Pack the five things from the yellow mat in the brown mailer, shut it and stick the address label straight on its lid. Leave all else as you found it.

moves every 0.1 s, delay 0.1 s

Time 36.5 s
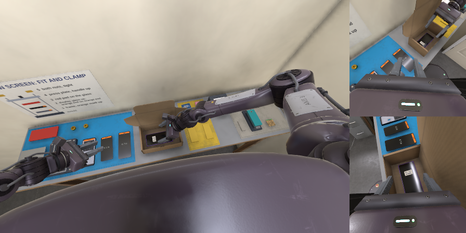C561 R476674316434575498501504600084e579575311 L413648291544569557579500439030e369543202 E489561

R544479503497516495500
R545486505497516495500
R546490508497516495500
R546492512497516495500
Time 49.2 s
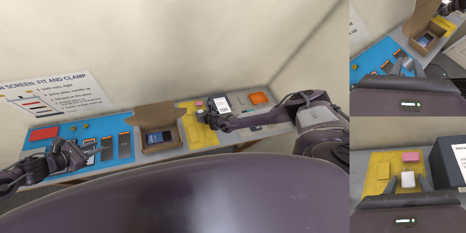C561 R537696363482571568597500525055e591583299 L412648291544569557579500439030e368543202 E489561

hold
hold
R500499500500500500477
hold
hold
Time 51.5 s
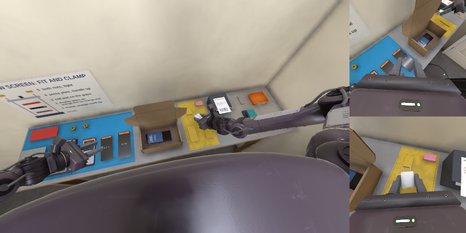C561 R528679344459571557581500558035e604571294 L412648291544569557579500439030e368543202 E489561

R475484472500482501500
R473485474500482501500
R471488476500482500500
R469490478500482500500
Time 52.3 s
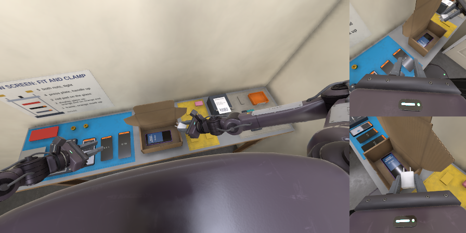C561 R501668324435571527538500592035e604568296 L412648291544569557579500439030e368543202 E489561

R463499491500482500500
R462502492500482500500
R461503493500482500500
R460505494500483500500
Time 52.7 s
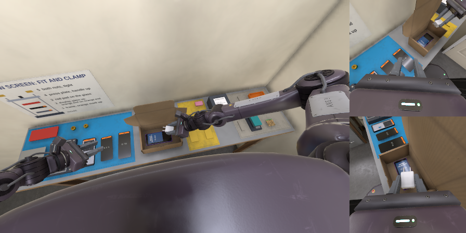C561 R484669320430571508511500599035e592570305 L412648291544569557579500439030e368543202 E489561

R460508494500483500500
R461509493500483500500
R467508493500487500500
R475507494500491500500
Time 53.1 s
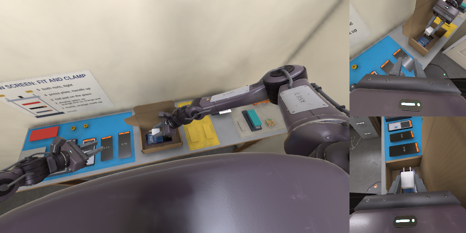C561 R466673317430571489485500599035e574574313 L412648291544569557579500439030e369543202 E489561

R488504496500495500500
hold
hold
hold
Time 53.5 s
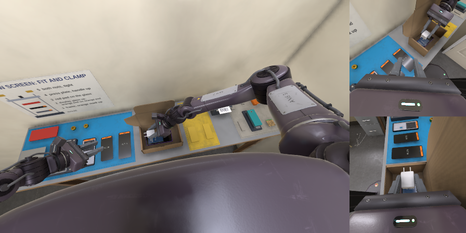C561 R461675316431571485478500598035e566576315 L413648291544569557579500439030e369543202 E489561

hold
R501512499
R501524499
R501531499
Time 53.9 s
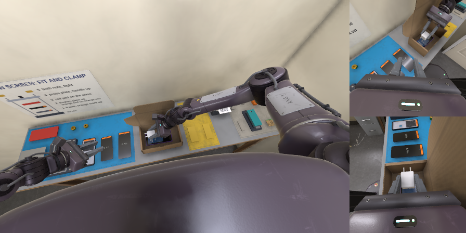C561 R461678316431571485478500598035e565577315 L412648291544569557579500439030e369543202 E489561

R501531500
R502525499
R502517499
R501508499
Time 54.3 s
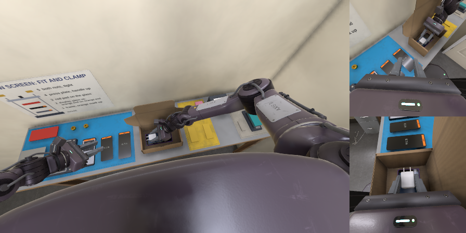C561 R461691316431571485478500598035e560585312 L413648291544569557579500439030e369543202 E489561

hold
R501499499
hold
R501499499500500500510
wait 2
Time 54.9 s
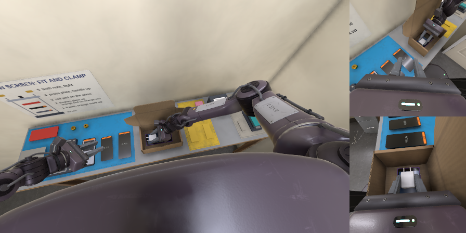C561 R461692316431571485479500598035e559586311 L412648291544569557579500439030e369543202 E489561

hold
hold
hold
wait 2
R511489500500504500530
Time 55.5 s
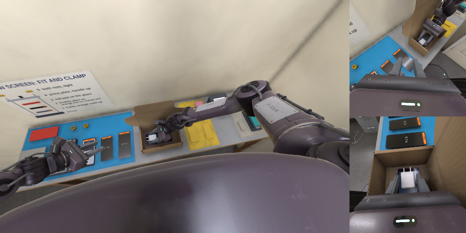C561 R461692316431571485478500598045e559586311 L413648291544569557579500439030e369543202 E489561

R521478501499509499500
R532472503499513498500e538479502
R540471504499516498500
R543473505498518498500
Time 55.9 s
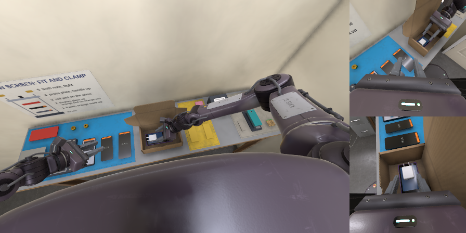C561 R472682317431572495494502600055e571580312 L413648291544569557579500439030e369543202 E489561

R542476505498518497500
R541479506498518497500
R541481508498518497500
R541484510498518498500
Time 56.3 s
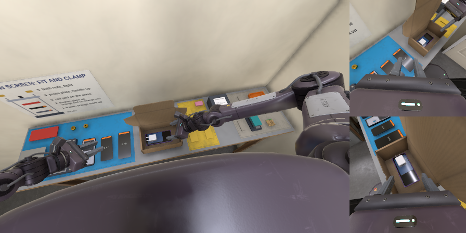C561 R490672320436576512523504597075e591572306 L412648291544569557579500439030e368543202 E489561

R541487512498518498500
R540490515498518497500
R539493519498518497500
R537498524498518497500e511489491
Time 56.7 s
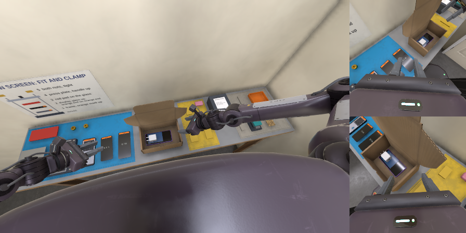C561 R508667327444579526549506587075e604565296 L412648291544569557579500439030e368543202 E489561

R534503528498519497500e505493496
R529507532499518497500
R525510535499518497500
R522512538498518497500
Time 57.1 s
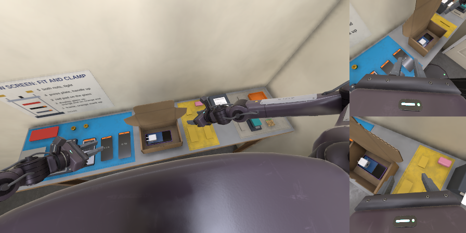C561 R522669340457582539572505570075e607563293 L412648291544569557579500439030e368543202 E489561

R519513539498518497500
R517513541498519497500
R516513543498518497500
R516514545499518497500
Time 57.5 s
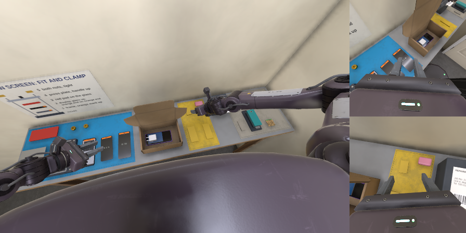C561 R530675359473585546589504546075e602566298 L412648291544569557579500439030e368543202 E489561

R515514544499517497500
R512513535499514497500
R509512524499510498500
R505507511500505499500
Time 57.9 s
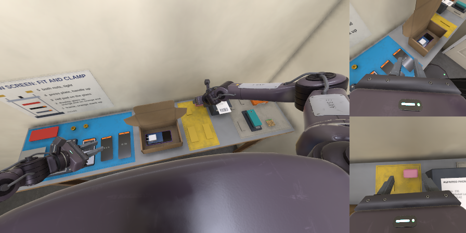C561 R535682376487587549597500524075e591572305 L412648291544569557579500439030e368543202 E489561

hold
R501499499
R501499499500500500500
hold
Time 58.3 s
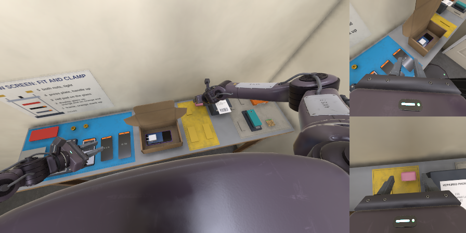C561 R536683379489586549598500522075e589574306 L412648291544569557579500439030e368543202 E489561

R500501500
R500509501e491503505
R499517503
R499521505
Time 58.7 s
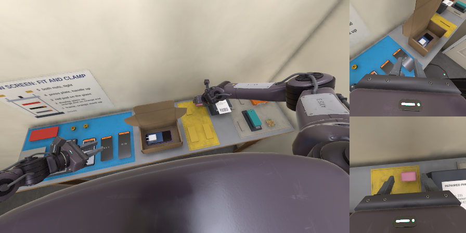C561 R536686379489587549598500522075e587574307 L412648291544569557579500439030e368543202 E489561

R499524504500499500500
R500520502
R500514501
hold
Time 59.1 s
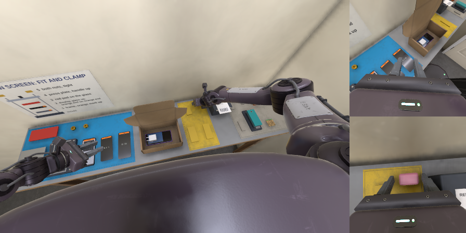C561 R536695381489587549597500522075e580580308 L412648291544569557579500439030e369543202 E489561

R501501499
hold
hold
R500500499500500500477
hold
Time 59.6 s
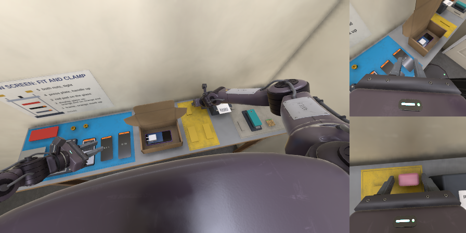C561 R535696381489587549597500522075e579581308 L412648291544569557579500439030e368543202 E489561

R501499499
hold
hold
hold
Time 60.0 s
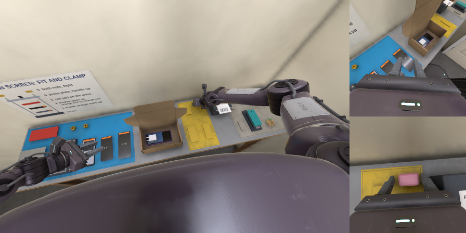C561 R535696381489587549597500522066e579581308 L412648291544569557579500439030e368543202 E489561

hold
hold
R500499499500500500496
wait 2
R501499499
hold
R501498498
R500491490
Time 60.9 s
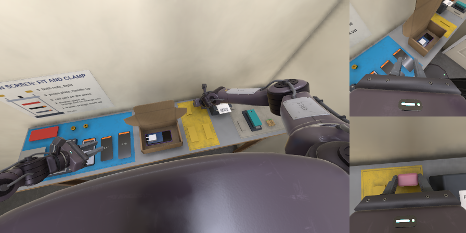C561 R535696381489587549597500522055e579581308 L412648291544569557579500439030e368543202 E489561

R498484480
R495482468
R493483458
R491484454
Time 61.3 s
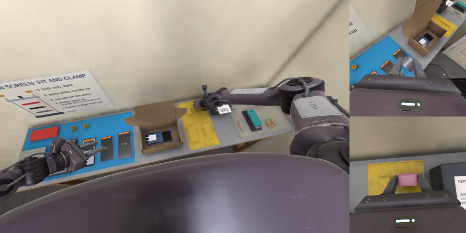C561 R534691373489587549597500522055e586577306 L412648291544569557579500439030e368543202 E489561

R489483454
R486483455
R483482457
R478480460
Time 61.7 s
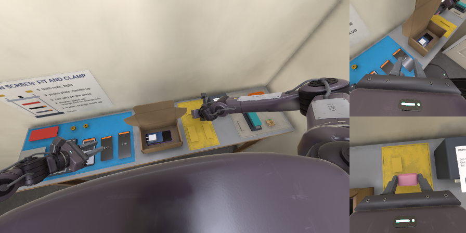C561 R529683353489587549597500522055e595573302 L412648291544569557579500439030e368543202 E489561

R473479465e496500503
R466482470e486505509
R460485476500501500500
R456491481
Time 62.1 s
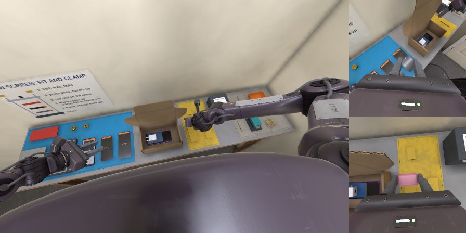C561 R517675337489587549597500522055e594574302 L412648291544569557579500439030e368543202 E489561

R454496484
R455502485
R457505486
R465506488
